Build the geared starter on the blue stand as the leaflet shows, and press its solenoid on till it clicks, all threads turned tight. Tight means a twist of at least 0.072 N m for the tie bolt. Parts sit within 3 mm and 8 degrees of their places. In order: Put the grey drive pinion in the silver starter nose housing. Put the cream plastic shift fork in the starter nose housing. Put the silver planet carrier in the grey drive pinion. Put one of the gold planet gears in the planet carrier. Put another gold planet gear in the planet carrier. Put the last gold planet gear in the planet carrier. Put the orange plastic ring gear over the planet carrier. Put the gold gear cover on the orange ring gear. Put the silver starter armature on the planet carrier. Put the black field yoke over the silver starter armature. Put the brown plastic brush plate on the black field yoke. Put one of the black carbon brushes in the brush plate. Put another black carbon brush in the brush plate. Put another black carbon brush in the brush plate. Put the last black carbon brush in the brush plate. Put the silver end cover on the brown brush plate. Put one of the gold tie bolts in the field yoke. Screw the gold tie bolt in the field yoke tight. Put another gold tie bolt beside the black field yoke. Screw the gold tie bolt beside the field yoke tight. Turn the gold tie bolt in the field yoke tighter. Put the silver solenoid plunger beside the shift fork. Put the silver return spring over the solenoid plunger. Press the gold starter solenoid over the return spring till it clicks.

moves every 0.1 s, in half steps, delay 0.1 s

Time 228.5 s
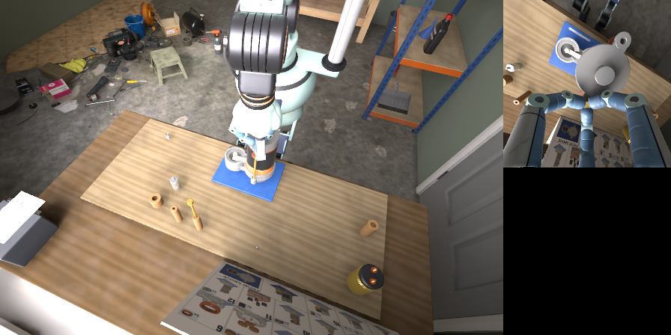C555 R510606344505599511588501453007t500489632i510505632m490506632e517505414

R499502498506608510500
R499502498506608510500
R499502498505606511500
R499502498505606511500
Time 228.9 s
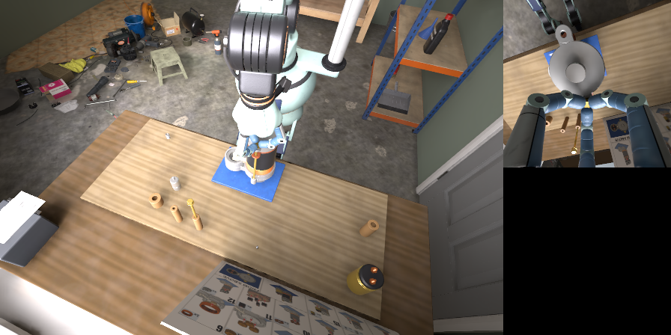C555 R510606343505599511527509404007t500489632i510505632m490506632e518505413

R500502500506606510500t500507495i490496494
R500502500506606510500
R499502498505606511500
R500502500505608513500
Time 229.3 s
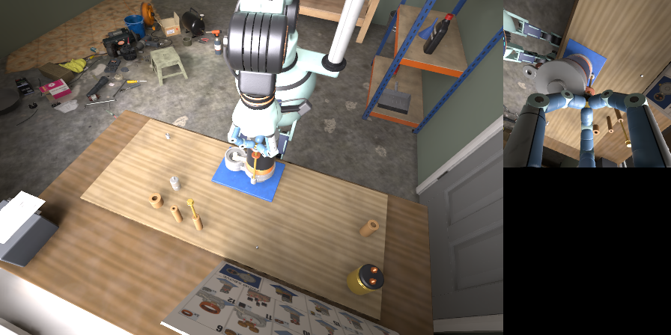C555 R510606343505599511450512414007t500489632i510505632m490505632e518505414

R500502500506606510500
R500502500506604510500
R500502500505604511500
R500502500505606513500
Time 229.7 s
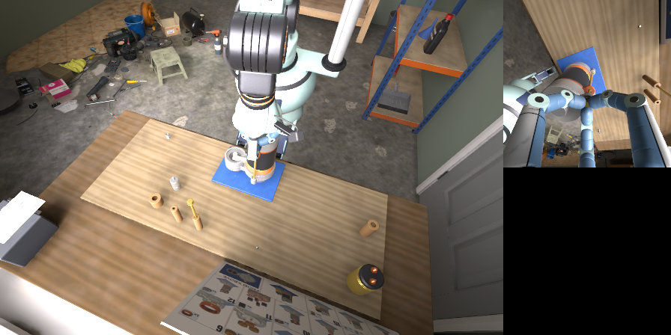C555 R510605343505599511403507477006t500489632i510505632m490505632e518505413

R500502500505606511500
R500502500505606511500
R500502500506606510500
R500502500506606510500
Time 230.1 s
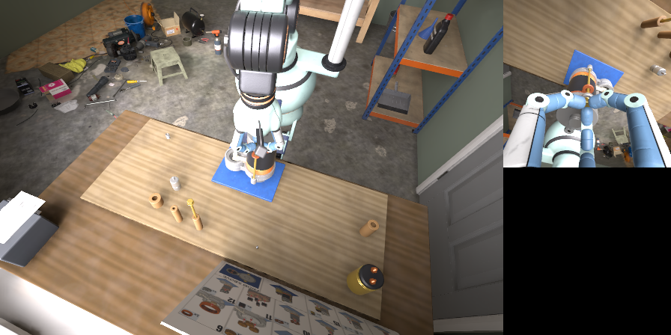C555 R510605343505599511416498554006t500489632i510505632m490506632e518505414

R500502500505606513500
R500502500505600511500
R500502500503564507500
hold
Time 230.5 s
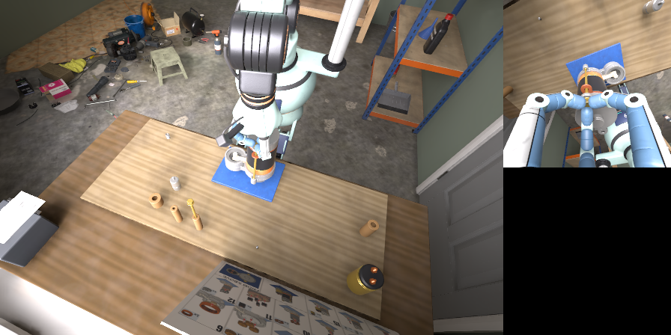C555 R510605343505599511474491596006t500489632i510506632m490506632e518505414

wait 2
Rt500503497i495498497m505497496
R500504500t500501500i499500500m501500500
Rt500498500i502501500m498501500
Rt500495500i504502500m496502500
hold
Rt500498500
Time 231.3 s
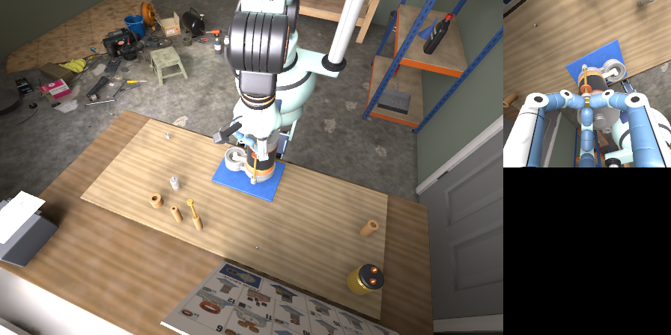C555 R510606343504599511478490597010t500487631i511507632m488507632e518505413

Rt500499500
Rt500500501
R500500500498476496500t500499501
R500500500497434493500
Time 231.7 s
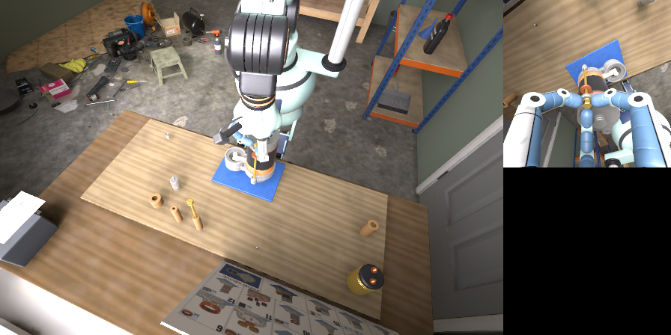C555 R510606343504599511476490597015t500484632i514508632m486508632e518505413

R500500500495404489500
R500500500495394489500
R500500500495394489500
R500500500495394489500
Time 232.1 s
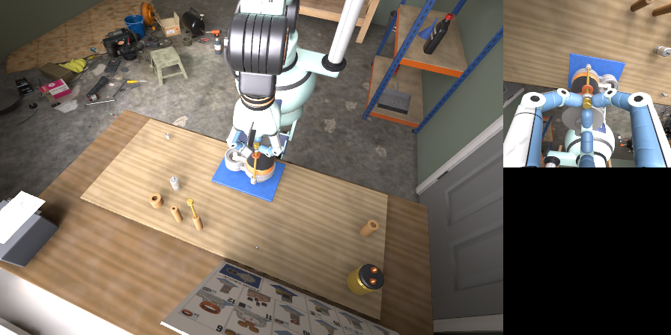C555 R510606343504599511419497558016t500484632i514508632m486508632e518505413

R500500500495394489500
R500500500495394489500
R500500500495394487500
R499500498495394487500
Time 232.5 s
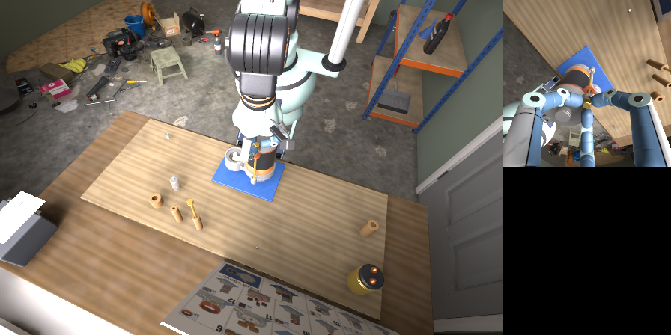C555 R510606343504599511400505492016t500484632i514508632m486508632e518505413

R499500498495396489500
R500500500495394489500
R500500500495394489500
R500500500495394489500
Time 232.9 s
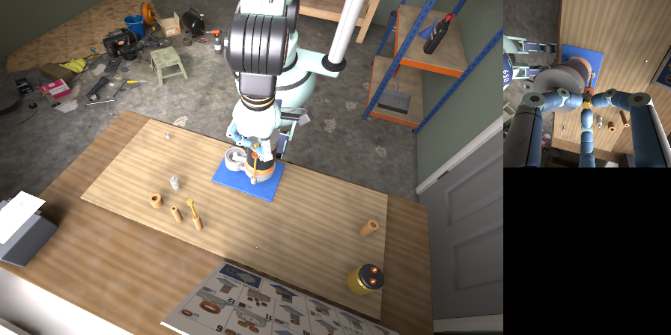C555 R510606343504599511445512417016t500484632i514508632m486508632e518505413

R500500500495394489500
R500500500495392487500
R500500500495394487500
R500500500495394489500
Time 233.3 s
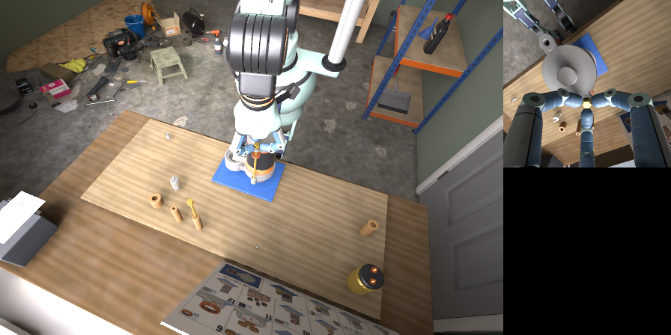C555 R510606343504599511512511401016t500484632i514508632m486508632e518505413

R500500500494394490500
R500500500495394489500
R500500500495394489500
R500500500495394489500
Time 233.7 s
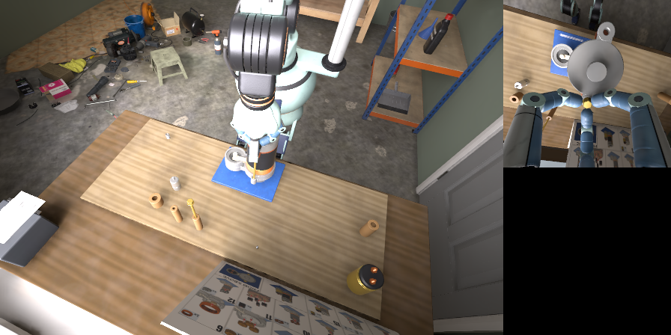C555 R510606343504599511585502448016t500484632i514508632m486508632e518505413

R500500500495394489500
R500500500495392489500
R500500500495394487500
R500500500493394488500
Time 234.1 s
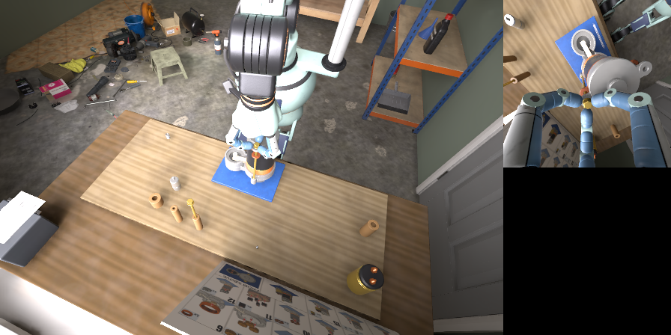C555 R510606343504599512596493526016t500484632i514508632m486508632e518506413

R500500500494418492500
R500500500498460496500
hold
R500500500
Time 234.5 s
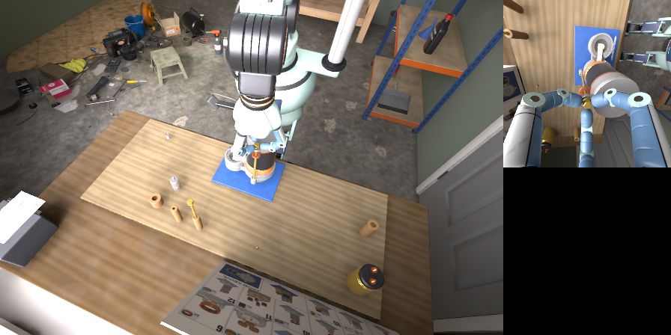C555 R510606343505599511574489567016t500484632i514508632m486508632e517505413

hold
Rt500505500i496498500m504498500
hold
Rt500505500i496498500m504498500
Rt500504500i500500499m501500500
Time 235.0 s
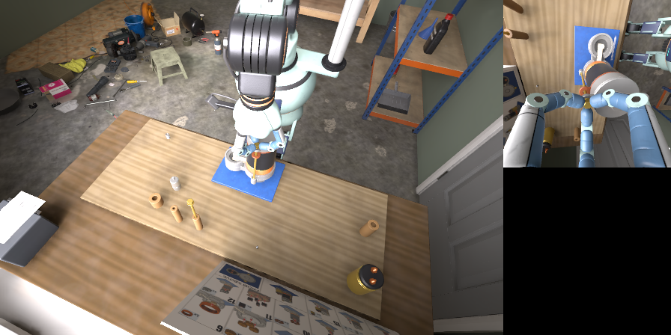C555 R510606343505599511574489567010t500487632i512507633m488507633e517505413

Rt500501499i498499498m502499498
Rt500503497i493496495m506496495
Rt500505496i490494493m510494493
Rt500504497i492496495m507496495
Ri493496496
hold
R500500500501522502500
R500500500503566507500
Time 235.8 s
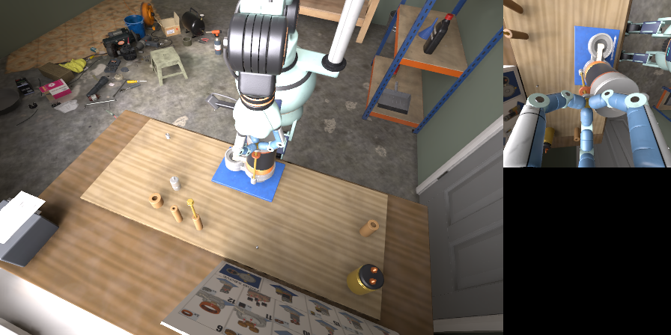C555 R510606343505599511574489567007t500489632i510506632m490506632e518505413

R500502500505596511500
R500502500505604511500t500505496i492496495m508496495
R500502500505606511500t500506495i491496494m509495494
R500502500506606510500t500507495i490495493
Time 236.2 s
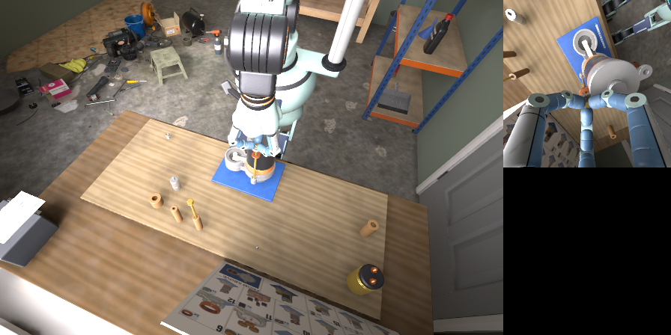C555 R510606343504599511598493521007t500489632i510505632m490506632e518505414

R500502500506606510500
R499502498505608511500
R499502498505606513500
R499502498507606512500
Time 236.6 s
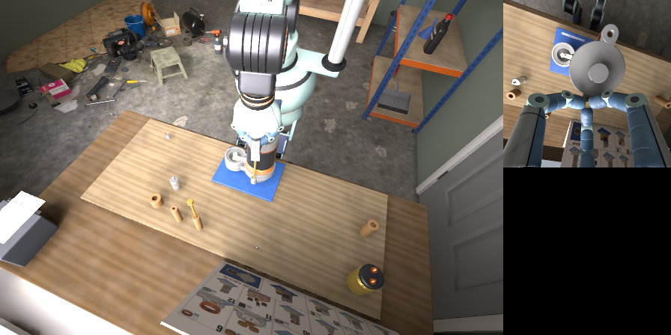C555 R510606343505599511577503436007t500489632i510505632m490506632e518505414

R499502498506606510500
R499502498505606511500
R499502498505608511500
R499502498505606511500
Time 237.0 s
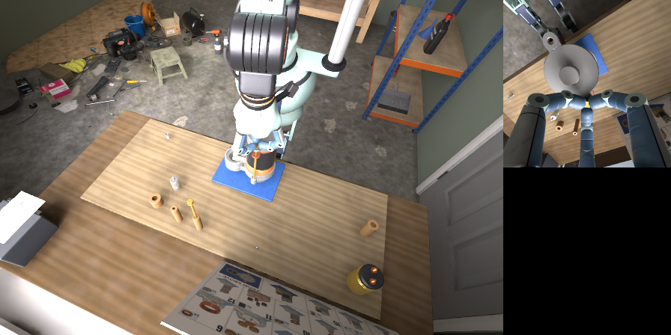C555 R510606343504599511507511401007t500489632i510505632m490505632e518505413

R499502498505606511500
R499502498505604511500
R499502498505606511500
R499502498505606511500
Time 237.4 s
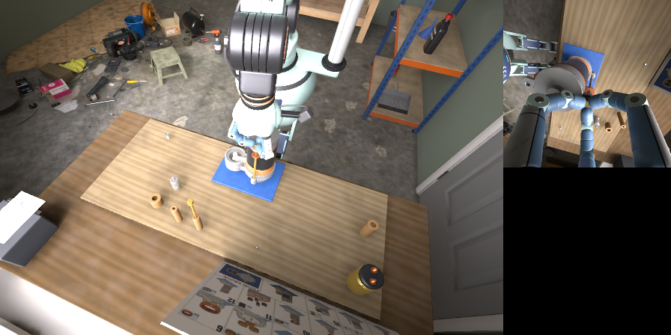C555 R510606343505599511433511426007t500489632i510505632m490505632e518505414

R499502498506608510500
R499502498506606510500
R498502501505604513500
R498502501505606513500
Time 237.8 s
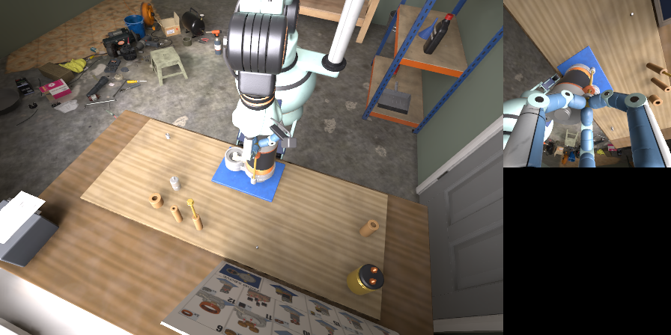C555 R510606343505599511400505497007t500489632i510505632m490505632e517505413

R500502500505606511500i491496494m509495493
R498502501505606511500
R498502501505606511500
R498502501506606510500
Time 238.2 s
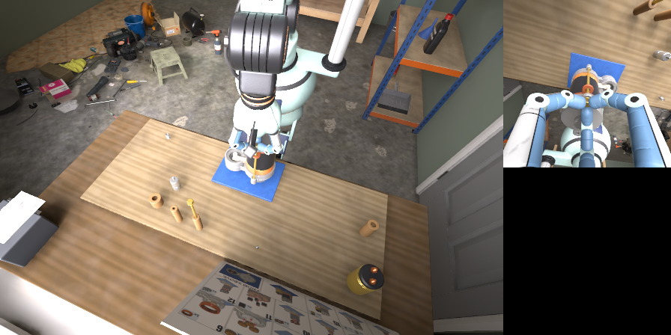C555 R510606343505599511422497562007t500489632i510505632m490506632e518505414

R498502501506582508500
R500502500502540506500
hold
hold
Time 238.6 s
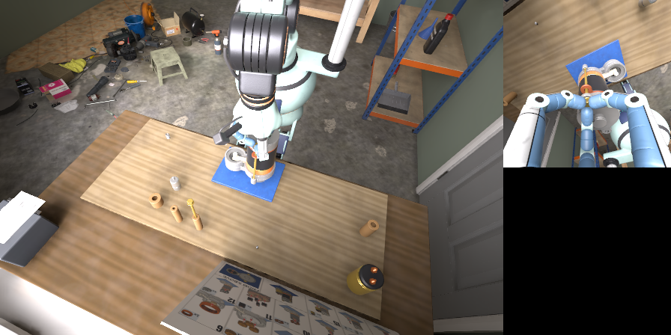C555 R510606343504599511478490597007t500489631i510506632m490506632e518505414

Rt500505497i493497496m507495495
Rt500502499i497499499m503498498
Rt500499500i501501500m499501500
Rt500497500i503502500m497502500
Rt500495500i504502500m496503500
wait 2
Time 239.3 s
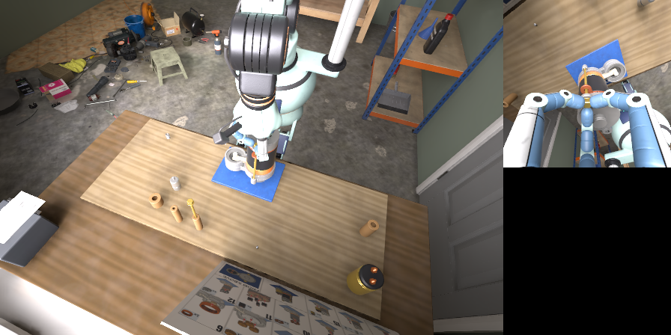C555 R510606343504599511478490597012t500486631i512507632m488507632e518505413

Rt500498500i502501500m499500500
Rt500499501
R500492500t500499501m499500500
R500484500
R500484500
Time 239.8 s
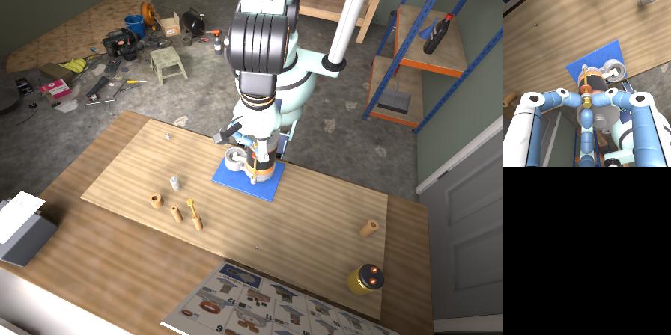C555 R510605343504599511478490597018t500483632i515508632m486508632e518505414

R500486500
hold
hold
hold
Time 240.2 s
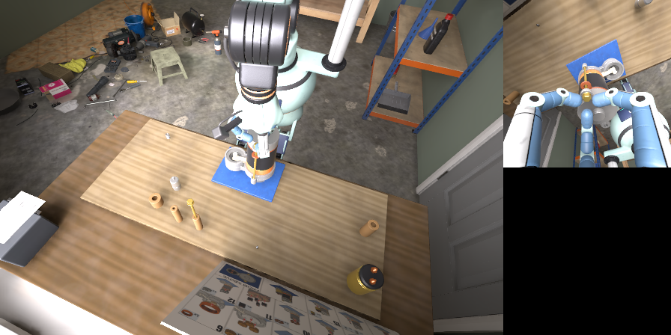C555 R510602343504599511478490597018t500483632i515509632m485509632e518504415

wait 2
R487494490500502500500t500497500i502501500m498501500
R474490478498502501500
R457498464496502502500
R441510451494502502500
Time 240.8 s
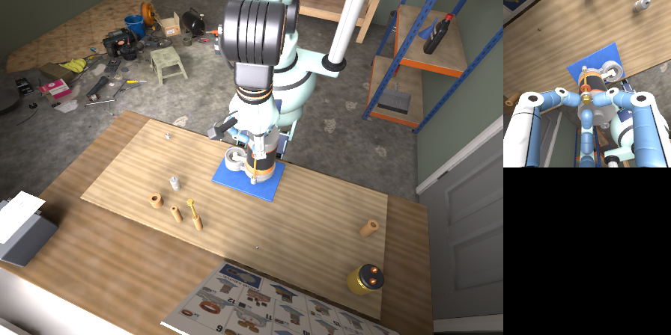C555 R508602342504599511479490597020t500482632i516509632m484509632e517505414

R431518442493504503500
R425524438493504503500
R425526438493504503500
R427526437493502503500
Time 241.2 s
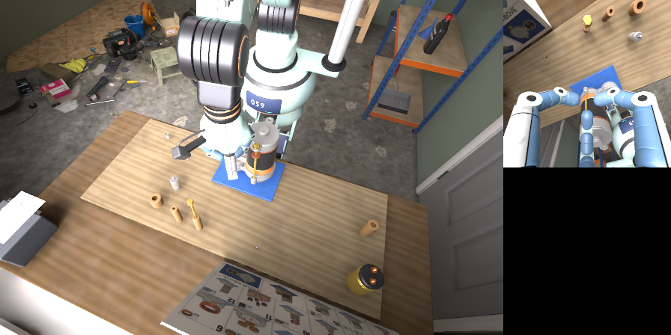C555 R493605329503600506481494598023t500480632i517510632m483510632e511513404

R433524443493502505500
R441522451493504505500
R460516465493502503500
R474510478
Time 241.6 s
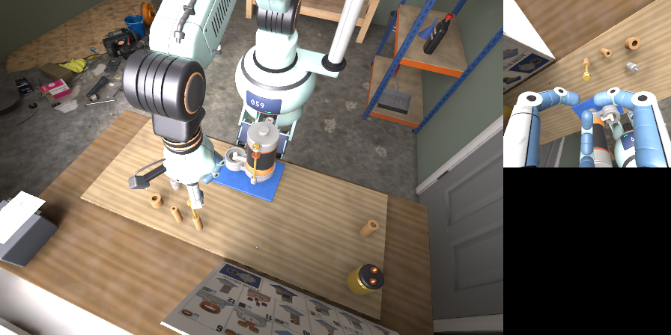C555 R480609318501600503483498599023t500480632i517510632m483510632e505524395

R487504488
hold
hold
hold
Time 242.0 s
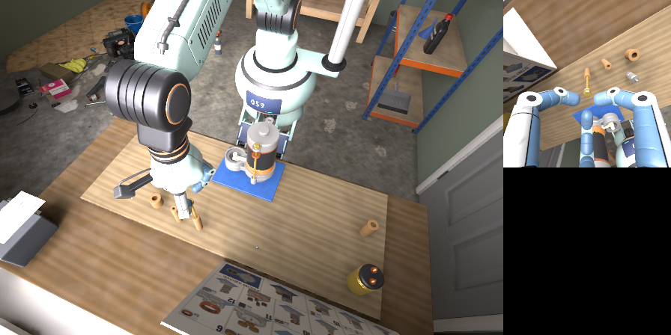C555 R475611313500600500484500599023t500480632i517510632m483510632e503527393

hold
hold
hold
R500516500500502500500
R500532500500504500500
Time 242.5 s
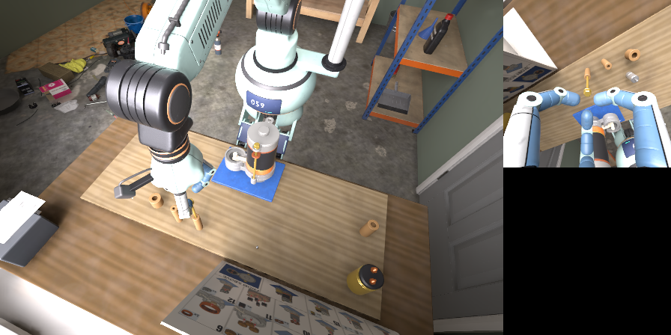C555 R475611313500600500484500599023t500480632i517510632m483510632e503527393

R500536500
R500530500
R500518500
hold
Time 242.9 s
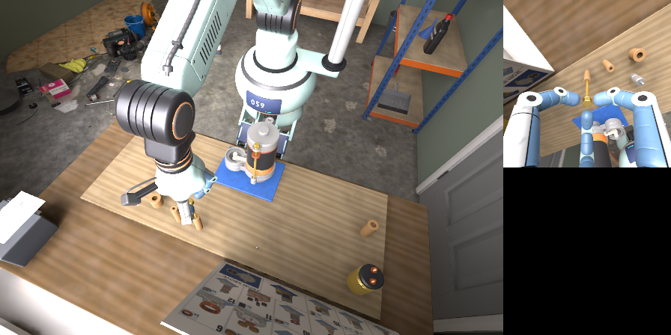C555 R475618313500600500485500599023t500480632i517510632m483510632e502529391

hold
hold
Rt500506500i496498500m504498500
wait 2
Rt500504500i496498500m504498500
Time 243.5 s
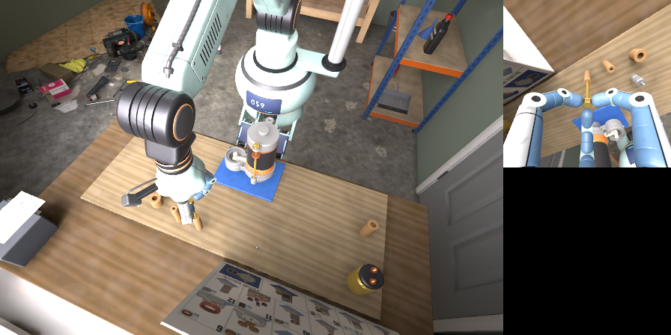C555 R475619313500600500485500599015t500485632i514508632m486508632e502529391

Rt500504500i496498500m504498500
Rt500504500i496498500m504498500
Rt500502500i498499500m502499500
Rt500502498i497498497m503498497
Rt500504496i493496494m507495494
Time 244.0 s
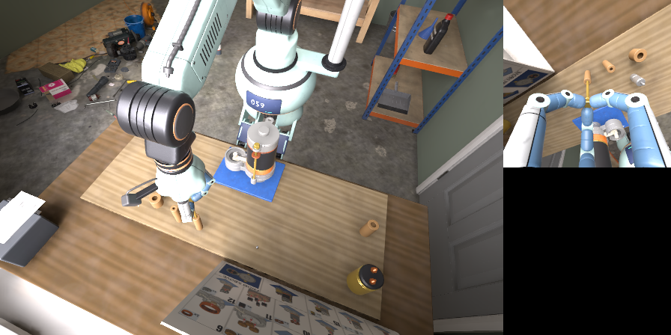C555 R475618313500600500485500599008t500489633i511507633m489507633e502529391

Rt500507495i490494492m510494492
Rt500505497i492496495m508496495
hold
Rt500506496i491495494m509495494
Rm509495493
hold
R500492500
R500474500
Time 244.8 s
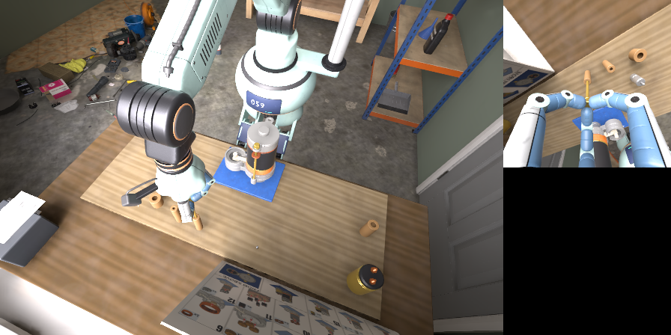C555 R475618313500600500485500599007t500489632i510506632m490506632e502529391

R500456500
R500444500
R500440500
R500442500
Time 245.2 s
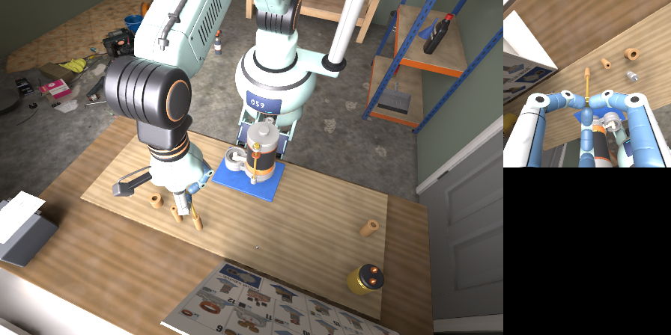C555 R475608313500600500485500599007t500489632i510506632m490506632e503526393

R501438502500494500500
R504430505500486500500
R512424513500462500500
R521426526501428502500
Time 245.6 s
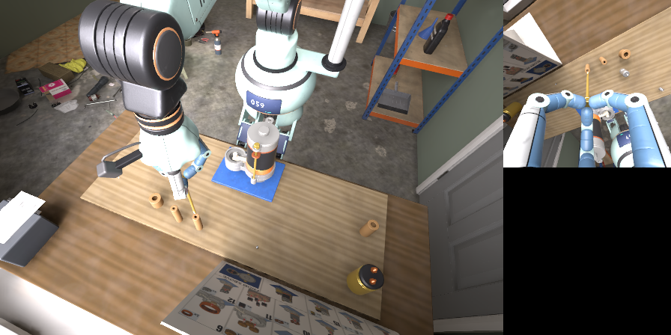C555 R476594314500600499477501597007t500489632i510506632m490506632e504523396

R529434534501408502500
R532446537502400499500
R530460537502398499500
R530468535500400500500
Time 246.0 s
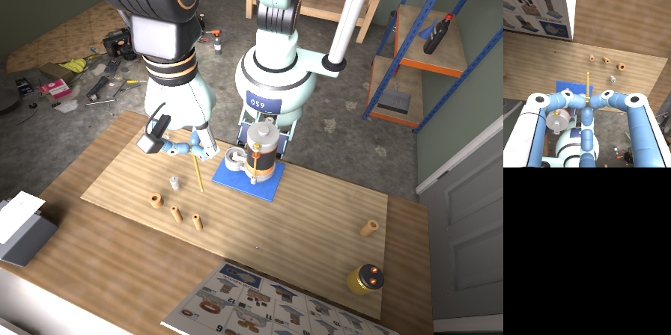C555 R482581322500600500420500560007t500489632i510506632m490506632e508515403

R530470537500400500500
R530472537501398502500
R530476535501398502500
R530480535502400499500
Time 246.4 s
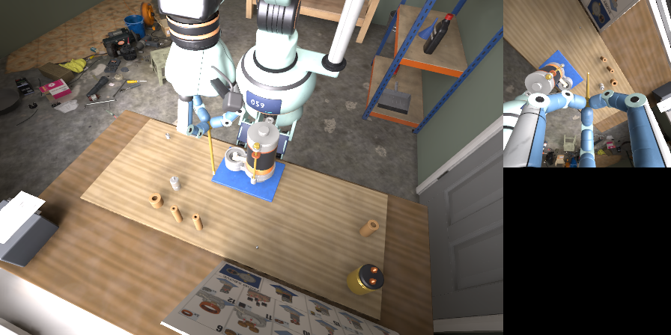C555 R488575329499600499400499497007t500489632i510506632m490506632e512507412

R532482537502400499500
R532482537500398500500
R530482537500398500500
R530482535501400502500
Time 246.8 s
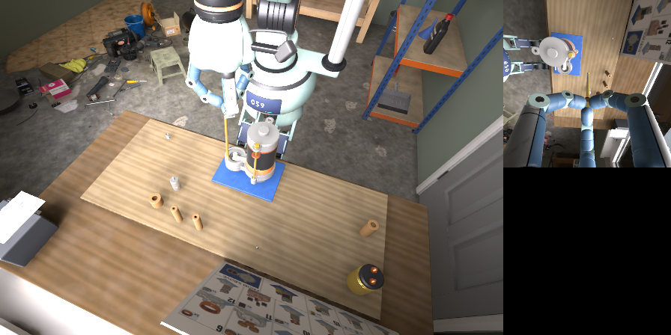C555 R495571338500600499437499423007t500489632i510506632m490506632e516502421

R530484535501400502500
R530486537503398501500
R532484537502398499500
R531484535502400499500
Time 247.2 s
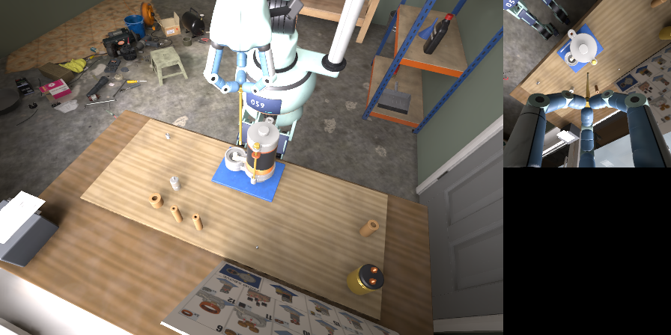C555 R502567346499600500508500400007t500489632i510506632m490506632e519497430

R530486535500400500500
R530486537500398500500
R530488537501398502500
R532490537501398502500
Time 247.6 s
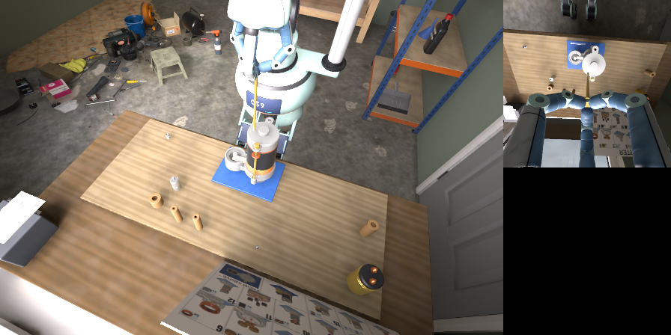C555 R508564354500600499575500434007t500489632i510506632m490506632e521494438

R532490537502400499500
R530492535502400499500
R529498534500402500500
R528508532500410500500
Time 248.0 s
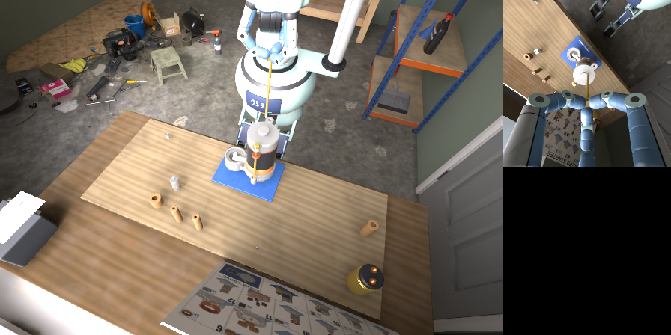C555 R515563361500600500600500503007t500489632i510506632m490506632e522493447

R521518524500434500500
R509526511500468500500
R501524502
hold
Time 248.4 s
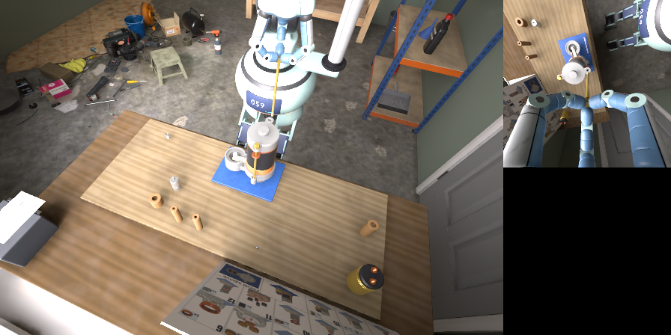C555 R519567366500600500591500541007t500489632i510506632m490506632e523492452

R500502500
hold
hold
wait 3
R498502501502500504500
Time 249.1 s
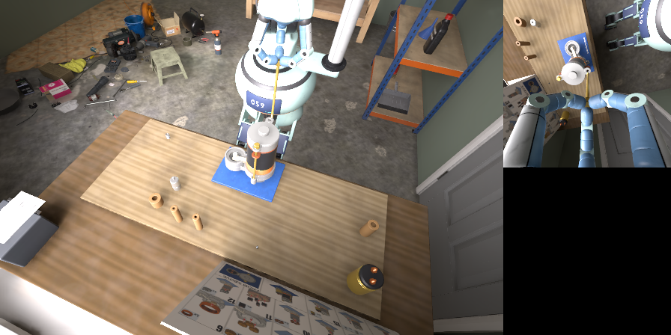C555 R519568366500600500591500541007t500489632i510506632m490506632e523492451

R498506501500500506500
hold
hold
hold
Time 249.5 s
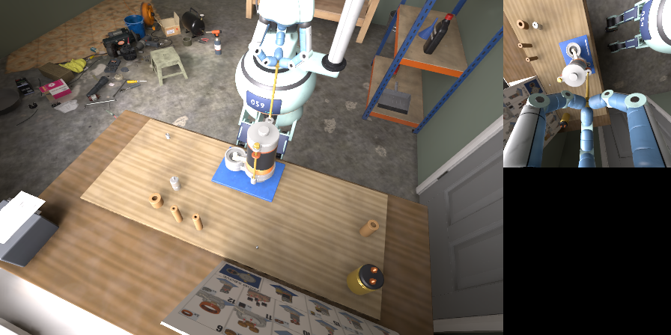C555 R518568366497600500591503541007t500489632i510506632m490506632e522492451

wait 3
Ri491494493
hold
hold
R501502502
R501506502
R500510500
R500510500
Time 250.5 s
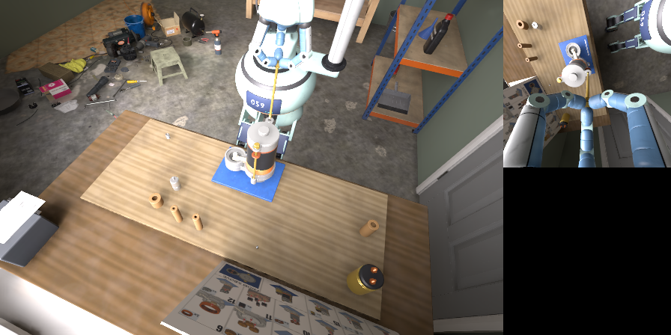C555 R518569366497600500591503541006t500489632i510506632m490506632e522492451

R500510500
R500510500
R500510500
R500510500
